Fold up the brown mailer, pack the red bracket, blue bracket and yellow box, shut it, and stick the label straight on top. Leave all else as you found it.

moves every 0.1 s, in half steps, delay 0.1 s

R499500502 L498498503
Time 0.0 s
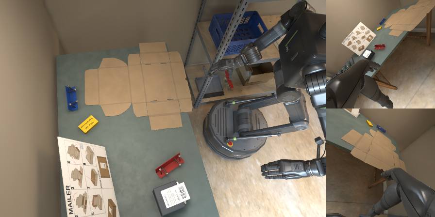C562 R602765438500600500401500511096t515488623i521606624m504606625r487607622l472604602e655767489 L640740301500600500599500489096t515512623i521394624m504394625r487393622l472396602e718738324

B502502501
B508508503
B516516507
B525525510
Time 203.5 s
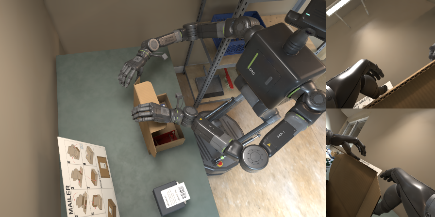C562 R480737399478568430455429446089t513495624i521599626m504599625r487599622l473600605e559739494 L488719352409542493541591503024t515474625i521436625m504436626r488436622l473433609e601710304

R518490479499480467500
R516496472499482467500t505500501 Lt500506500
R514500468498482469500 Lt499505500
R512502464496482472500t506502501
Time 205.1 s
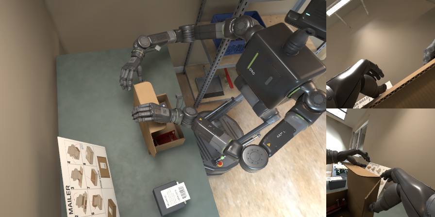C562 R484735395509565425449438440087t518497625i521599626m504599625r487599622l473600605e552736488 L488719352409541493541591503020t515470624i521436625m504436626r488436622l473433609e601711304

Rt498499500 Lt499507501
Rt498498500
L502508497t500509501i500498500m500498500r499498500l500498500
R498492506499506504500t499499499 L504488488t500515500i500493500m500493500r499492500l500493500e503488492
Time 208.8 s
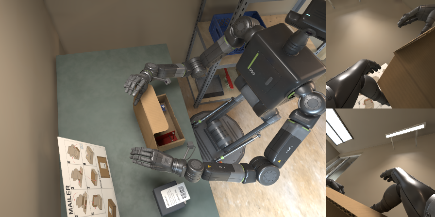C562 R485714367464513408493401489090t515494624i521599626m504599625r487599622l473600605e566758446 L495738313422559519558580487090t515506625i521401626m504401626r487400621l472401605e623737300

Rt501500501 L500496503
L500498503
hold
Rt500501500
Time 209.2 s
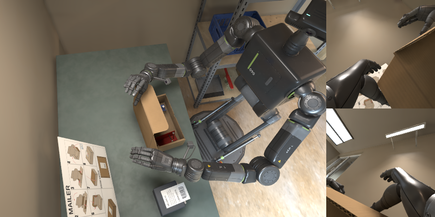C562 R485714367464513408493401489091t515494625i521599626m504599625r487599622l473600605e566758446 L495738313422559519558580487090t515506625i521401626m504401626r487400621l472401605e623736299

hold
R499500502e499500504
R495494511497506500500e499502519
R491490523497514500500e502504528
R488492536497520500500e513510527
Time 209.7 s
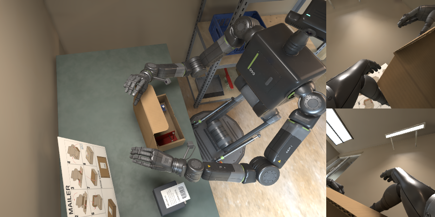C562 R485714367463513408492401489090t515495625i521599626m504599625r487599622l473600605e566758448 L495738313422559519558580487090t515506625i521401626m504401626r487400621l472401605e623737299

R492496541499522502500
R497502528499516502500
R501506513
R502508501
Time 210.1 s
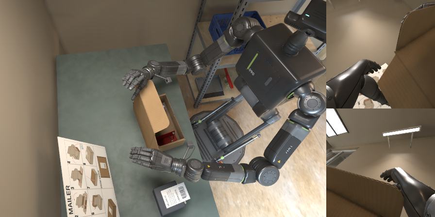C562 R482713374451513414491401490090t515495625i521599626m504599625r487599622l473600605e569760452 L495738313422559519558580487090t515506625i521401626m504401626r487400621l472401605e623736299

R500508500
hold
R502502501
Rt500499499
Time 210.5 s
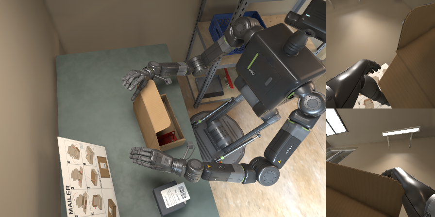C562 R482715374451512414491401491089t515495625i521599626m504599625r487599622l473600605e570761451 L495738313422559519558580487090t515506625i521401626m504401626r487400621l472401605e623736299

hold
hold
Rt499497499
R502502501
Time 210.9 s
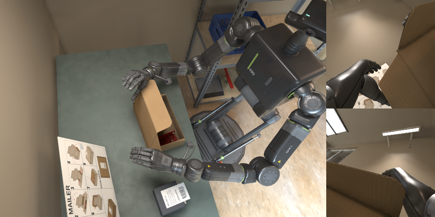C562 R482715374451512414491401491088t516496624i521599626m504599625r487599622l473600605e570761451 L495738313422559519558580487090t515506625i521401626m504401626r487400621l472401605e623736299

R502506501
R499508502
R497506500
R494502498 L502496501
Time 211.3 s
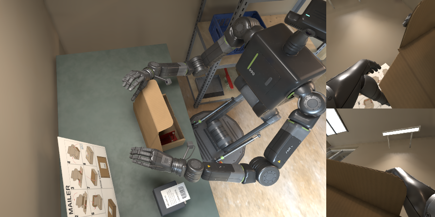C562 R482716374451513414491401491090t515494624i521599626m504599625r487599622l473600605e570761451 L495738313422559519558580487090t515506625i521401626m504401626r487400621l472401605e623736299

R488500496t500499500
R486500495
R489500495t500500501
Rt500501501
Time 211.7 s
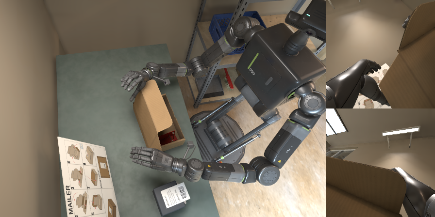C562 R480716373450512414492401491092t515493624i521599626m504599625r487599622l473600605e569760448 L495738313422559519558580487090t515506625i521401626m504401626r487400621l472401605e623736299

hold
R500502500
R500496500
R502466501
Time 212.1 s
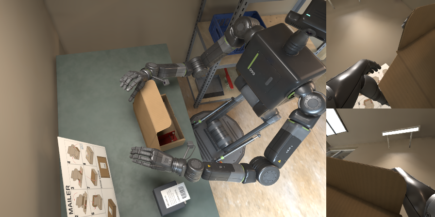C562 R479716373451512414492401491091t515494625i521599626m504599625r487599622l473600605e568760448 L495738313422559519558580487090t515506625i521401626m504401626r487400621l472401605e623736299

R506432499
R510406497e456470542
R517410487
R532436464500502500500
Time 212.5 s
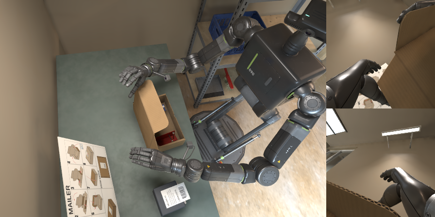C562 R480706372451512414491401491091t515494625i521599626m504599625r487599622l473600605e564757452 L494738313422560519558580487090t515506625i521401626m504401626r487400621l472401605e623736299

R541470441
R539514440500502500500
R526544457500502500500
R514542481
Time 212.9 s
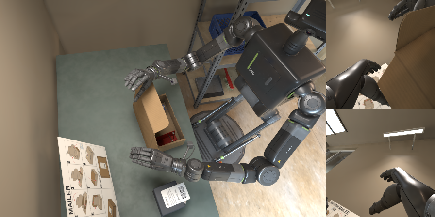C562 R486701362450512415491401491091t515494625i521599626m504599625r487599622l473600605e561754453 L495738313422559519558580487090t515506625i521401626m504401626r487400621l472401605e623736299

R506518492
hold
hold
R502498501 Lt500499499
R508506513497506500500
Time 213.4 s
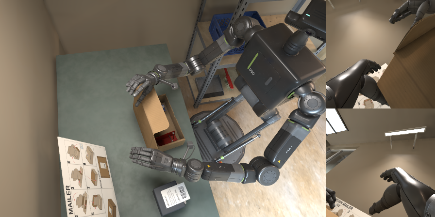C562 R487705361449513415491401490091t515494625i521599626m504599625r487599622l473600605e565757449 L495738313422559519558580487090t515506625i521401626m504401626r487400621l472401605e623736299

R516522536497512500500
R518536543499514502500
R512538531
R505532511 Lt500501501
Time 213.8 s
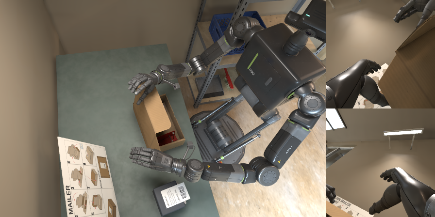C562 R489709366444513418490401491091t515494625i521599626m504599625r487599622l473600605e571761452 L495738313422559519558580487089t515505624i521401626m504401626r487400621l472401605e623736299

R500530500
R500520500
hold
hold
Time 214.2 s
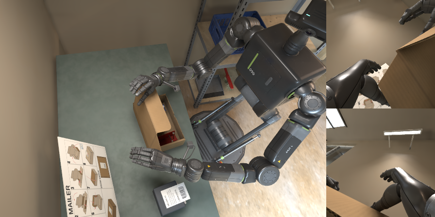C562 R489714367443513419490401491089t515495625i521599626m504599625r487599622l473600605e576764448 L495738313422559519558580487091t515506625i521401626m504401626r487400621l472401605e623736300

Rt500497498
Rt501496498
R500504500 L502498501
R500508500t500491498 L504498501499500502500
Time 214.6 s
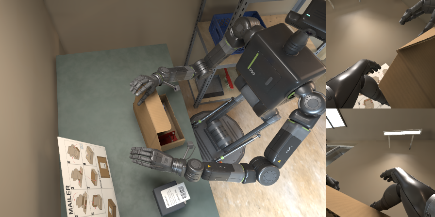C562 R490714367443513419490401491084t515500625i521599626m504599625r487599622l473600605e576764448 L495738313422559519558580487090t515506625i521401626m504401626r487400621l472401605e623736300

R498510499t499490498 L508498499498498503500
R492512497t499488497 L510496497
R483512493t499488497 L508496496499498504500
R477512491t499487497e495496476 L508498496499498504500
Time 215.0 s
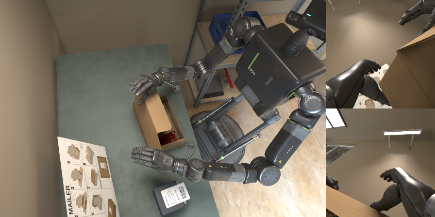C562 R490714367443513419490401491084t516500625i521599626m504599625r487599622l473600605e576763448 L496737313421558518557581487090t515506625i521401626m504401626r487400621l472401605e624737299

R474510491t499485496 L507500498499498504500
R480512493t499484496 L502498497
Rt498484496 L501500498499500502500
Rt498484496
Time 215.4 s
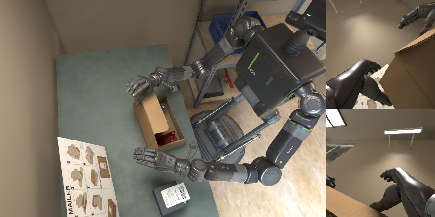C562 R486714366443514419490401490086t516499625i521599626m504599625r487599622l473600605e573762447 L498737312419556517555583487090t515506625i521401626m504401626r487400621l472401605e626739300

Rt498484495
L496498502
R496512499 L498500509
R496506499 L503500522499504502500
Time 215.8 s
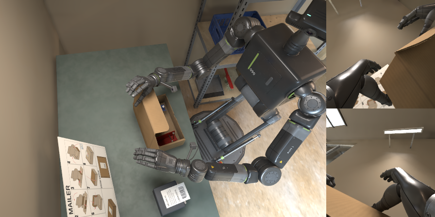C562 R486715366443514419489401490093t514492624i521599626m504599625r487599622l473600605e573762447 L498737312419556517554583487090t515506625i521401626m504401626r487400621l472401605e626740300

R496500499t500494498 L516500532500506500500
R498500499t500498499 L531500532502508497500
Rt501500500 L538502533506510492500
Rt501502500 L536502536511512485500t501499500
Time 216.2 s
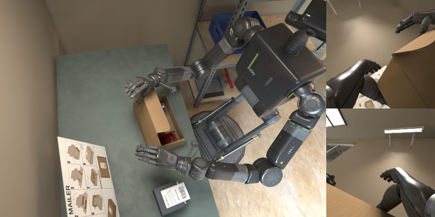C562 R485715365443514419489401490096t514485622i521599626m504599625r487599622l473600605e573762446 L500738316420556519554583485091t514506625i521401626m504401626r487400621l472401605e628739298

R500502500496500502500t501503500 L530500537514516481500
Rt501503500 L526492536517518477500t502499499
R499502502t500502501 L520488534518520476500
Rt500502501 L515480531518520476500
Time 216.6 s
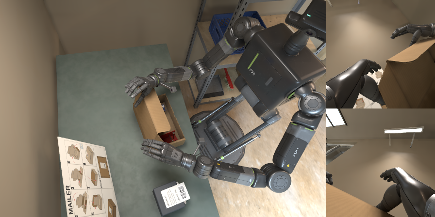C562 R485715365443514419489401490093t516491623i521599626m504599625r487599622l473600605e573762446 L507738323429562532561578486089t514505624i521401626m504401626r487400621l472401605e632733292

L509484529519520474500
Rt500501500 L503490530519520474500t503500500
Rt499501500 L496496532521520475500t505500501
R502496501 L492502534521520475500
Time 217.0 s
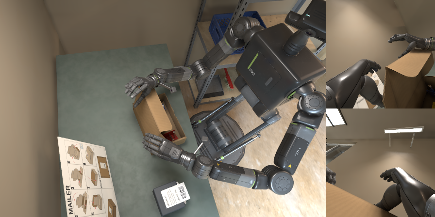C562 R485716365443515419489401490091t515493624i521599626m504599625r487599622l473600605e573762446 L509736329445568549572568486090t512505623i521401626m504401626r487400621l472401605e628727289

L486502539523520479500t507500501
L482504544522518487500
L477502548524516495500t511496502
L473500550523516499500t512494503
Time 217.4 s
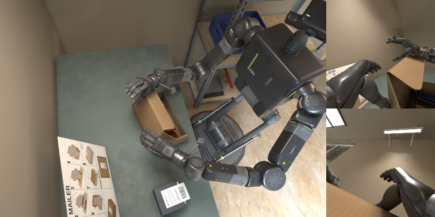C562 R485716365443513419490401491090t515494624i521599626m504599625r487599622l473600605e574762444 L508736335462566564578560484095t510510623i521401626m504401626r487400621l472401605e620726294

L482500531515508503500t512491503
L502498497500496507500t510489503
L520494463487484511500t507489503
Rt500500501 L530492445482480514500t505492501
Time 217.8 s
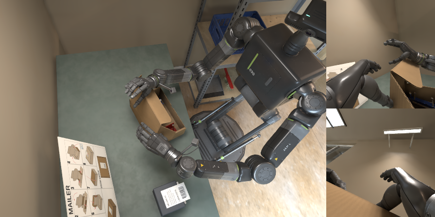C562 R485716365443513419490401491090t515494624i521599626m504599625r487599622l473600605e574762444 L505736340466560572577562484092t518508624i521401626m504401626r487400621l472401605e615729299

R499480514501498498500 L527496450485484511500t500497500
R489450539504496495500 Lt495503499
R479436569509490492500 Lt493505499
R476456587513482485500
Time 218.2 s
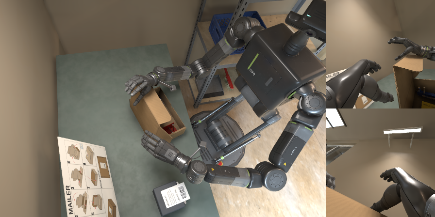C562 R484712368444514418489401490090t515494625i521599626m504599625r487599622l473600605e570761450 L509735330455564562574566485085t520501625i521401626m504401626r487400621l472401605e624728293

R477478592518476479500e434420650 L499498504
R481490587519472477500e451420625 Lt499501500
R482490586521472478500e462422599
R482492581521472478500
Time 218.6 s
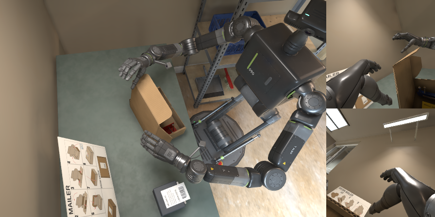C562 R480707384458530414479405477090t515494625i521599626m504599625r487599622l473600605e557747477 L508736331455564562574566485089t515505625i521401626m504401626r487400621l472401605e624728293

R487506572521476475500
R492530558522478474500
R502562534522482474500
R510586510521488475500
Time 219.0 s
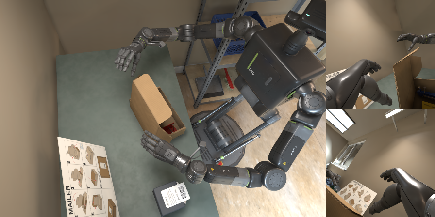C562 R477710398479547414470413460090t515494625i521599626m504599625r487599622l473600605e553735489 L509736331455564562574566485090t515505625i521401626m504401626r487400621l472401605e624728293

R516606492519492474500
R519612487518492476500e507508500
R521588481517492477500 L502500504500500497500
R527552473515492476500t502499499 L501502513503502490500
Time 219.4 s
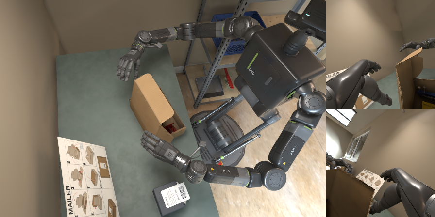C562 R480729399495560420460425447090t514495625i521599626m504599625r487599622l473600605e554735491 L509736331455564562574566485090t515505625i521401626m504401626r487400621l472401605e624728293

R529518464512492477500 L497502520503504485500
R531506461511490475500 L495502524506506485500
R528504456506488475500t504499500 L492502524508508486500
R523504452501486476500t505500500 L491504523511510488500
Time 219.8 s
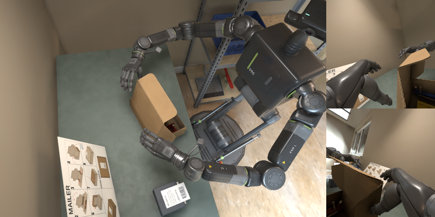C562 R484736395507566425453436439090t512494624i521599626m504599625r487599622l473600605e551733490 L508736334461566564578561485090t515505625i521401626m504401626r487400621l472401605e621726293

R515502459497488480500t506501501 L491500518510508493500
R511500475t506502501 L497500510505504496500
Rt505504501
Lt502500500
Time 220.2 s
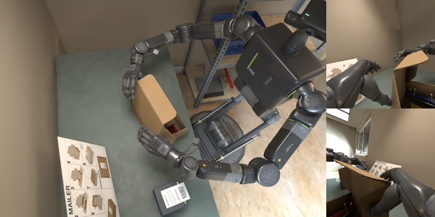C562 R488738388523565428450444434093t515491623i521599626m504599625r487599622l473600605e548732485 L506737338469564570581556484090t513506625i521401626m504401626r487400621l472401605e617725296

Rt503505501 L504498501t503500500
hold
Lt504500500
R501496498500498500500t502504501 L505498496t504500500
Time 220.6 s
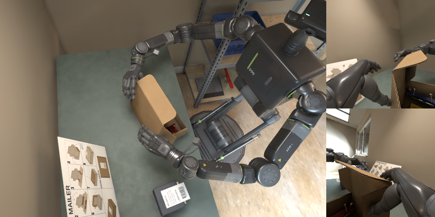C562 R488738387523565427450444434091t516493624i521599626m504599625r487599622l473600605e548733485 L506737338469565570581556484090t513506624i521401626m504401626r487400621l472401605e617725296

R499494504500494500500t501505502 L518494486499494504500t505500500e523510489
R497494508497490500500 L531492475497490508500e541512478
R497492510496488502500 L540492470495490506500e548508471
R498494509498488503500t500504501 L538494476495492504500
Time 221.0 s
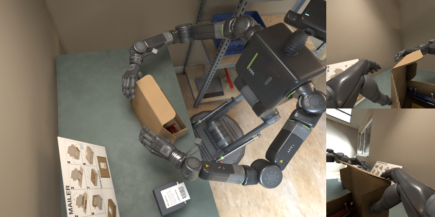C562 R488737388526564428452444433090t517494625i521599626m504599625r487599622l473600605e548732483 L508737336466565568581558486089t515504625i521401626m504401626r487400621l472401605e621726294

R498494509499492502500t499503500 L531498495496494502500
R498496506 L524500515
R500498507t499502500 L517500527t501502500
R498498506501500498500t499502500 L515500531
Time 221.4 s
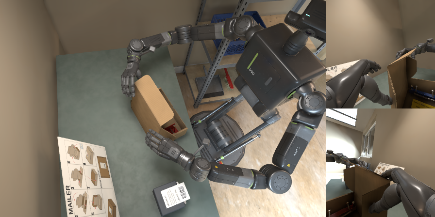C562 R487737390530563429456442431089t516495625i521599626m504599625r487599622l473600605e546732481 L514736334462566565580559487089t516505624i521401626m504401626r487400621l472401605e628726289

R500498507 L511500533
R499498504t498502500 L509498529
L504498518
hold
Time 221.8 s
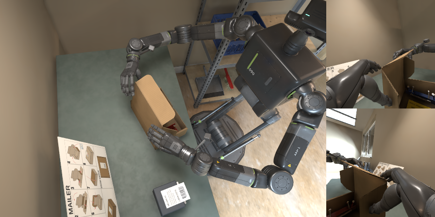C562 R487737391530564429456443430090t516495624i521599626m504599625r487599622l473600605e546732482 L516737340462566565580559487091t515507624i521401626m504401626r487400621l472401605e629726289

Lt503499500
Rt499502501
L502498504502498501500t503498500
L502498511
L502500524502496501500
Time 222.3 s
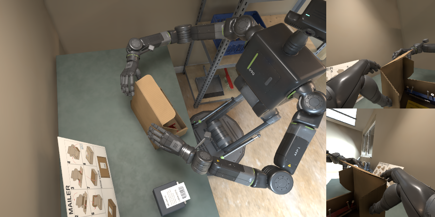C562 R487737391530564429456443430090t515494625i521599626m504599625r487599622l473600605e546732482 L516737341461566565580559488092t514507624i521401626m504401626r487400621l472401605e628726289

R506498499499498502500 L501500533501496498500t503497501
R506498499499496502500t500502500 L496500536502496497500
R506498499499496502500 L488500533505500496500t504498501
R504498498499496502500 L482498531505502496500
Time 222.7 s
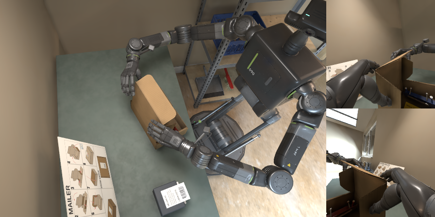C562 R487737391531564429458443430090t515494625i521599626m504599625r487599622l473600605e546732481 L515737346461566564581558490090t514506624i521401626m504401626r487400621l472401605e627724289

L485498524504502498500t505498501
hold
Lt504497501
Lt503496501
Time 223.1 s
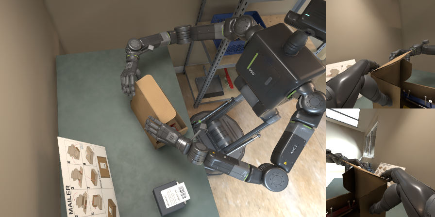C562 R487737391532564430459442429090t515495624i521599626m504599625r487599622l473600605e546732481 L513737350463565566581557489091t516507624i521401626m504401626r487400621l472401605e624724291

hold
R504498501502498504500 L503498502499500502500
R514500505504492515500t501501500 L511500508486502505500
R524502508507486525500 L519504514474506508500
R530504510508482530500 L525504516468508514500t502497501
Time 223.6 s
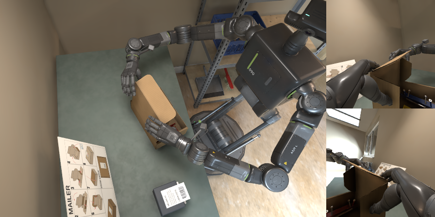C562 R488737391531566431463442428089t514495624i521599626m504599625r487599622l473600605e546731481 L513738350463567565581558487090t516506625i521401626m504401626r487400621l472401605e624724290

R530506510508482533500 L527506517467508515500t501497501e506474485
R532506511505486534500 L529508518468506516500t500498500e505476486
R532508511501492536500t501500501 L527510520470506518500e505472486
R533510512498494536500 L529512524470506520500t498498500r500503500l500502501e507484490
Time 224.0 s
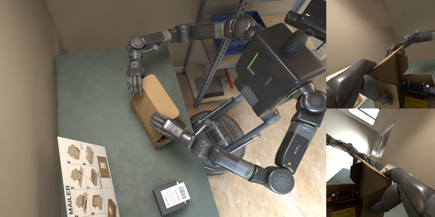C562 R493739394523574437484440422090t515495624i521599626m504599625r487599622l473600605e547731484 L518739353459576551574560471089t518505625i520401626m504401626r487400621l472401605e625718287

R536512512496494536500 L530512527471506523500t497495501i501502501m500501500r500505500l500503502e516524502
R535516513492496534500e533516536 L531516525474506525500t498496501i501501500e528570516
R535520516490496535500t500503500 L532522524477504528500t499497501e538586523
R536524519485498534500 L533526522478504531500e541582525
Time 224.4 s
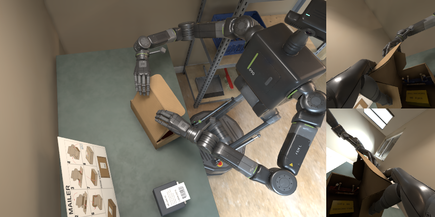C562 R498742396507577436502436423092t516493625i521599626m504599625r487599622l473600605e552734490 L523742357449578538564563457089t516505625i520401626m504401626r487405621l473405607e628721286

R536526519482498534500 L535528520479502532500m500499500e544574528
R534530518481498533500 L535532520481502533500e548574530
R533532516482498531500t500502500 L533534519481500533500e546568532
R529536514482500531500 L530536517481500533500t500496501m500501500e545560530
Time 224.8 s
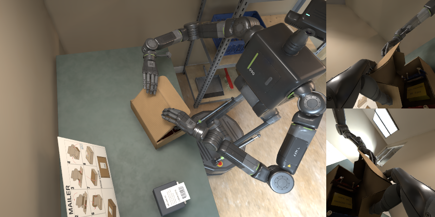C562 R504747400491569428518430431090t515494624i521599626m504599625r487599622l473600605e562740496 L528747360435570528550568447090t516505625i520401625m504401626r487405621l473406607e637736291

R527536515482500531500 L527536515481500533500t500495501i501501501e542548528
R527538515481500533500 L527540515481502533500e539538524
R523534512483500530500 L522536514483500530500t500495501i501502501e530524517
R515522506 L514524508t500494501i501503501e518512509
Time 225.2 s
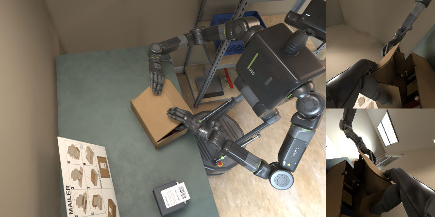C562 R509754403477556420533427440090t515494624i521599626m504599625r487599622l473600605e573749496 L533754363421558520536570438089t517505625i520400626m504402626r487405621l473406607e645746297

Rt500502501 Li501504501e506504502
L501502498499500502500t500493501
R501498498500500500500 Lt500495501
hold
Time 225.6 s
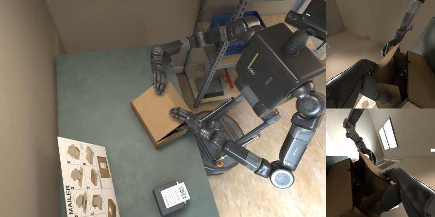C562 R510756403473550418539427443090t515494624i521599626m504599625r487599622l473600605e576752495 L534757364417553517530570435087t517503625i520402626m504402626r487405621l473406607e647748298

Li501502500
L502498497
L519486481504502498500
L544470458511502495500t500497500
L549460447520502493500t500498500i500501500
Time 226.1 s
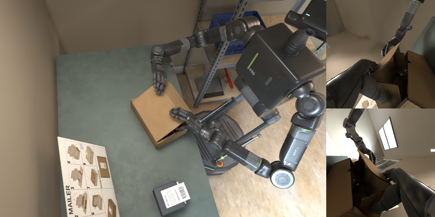C562 R510756404473550418539427443090t515494625i521599626m504599625r487599622l473600605e576752495 L535757363417553518531570435085t517502626i520402626m504402626r487405621l473405607e648747297

L537464453530504490500t499505499i500498500m500499500r500496500l499496498e515414432
L517468463537504487500r500495500l499495498e491408438
L508476466535502486500
L503486480523502489500i500500499
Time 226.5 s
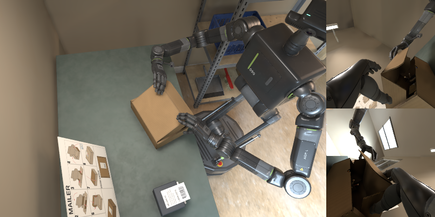C562 R510756403473550418539428443090t514495625i521600626m504599625r487599622l473600605e576752495 L543750354421554529534578448088t516504625i521401626m504401626r487402621l472404607e652732285

hold
hold
Rt502501500i501499499
L501498498501500498500
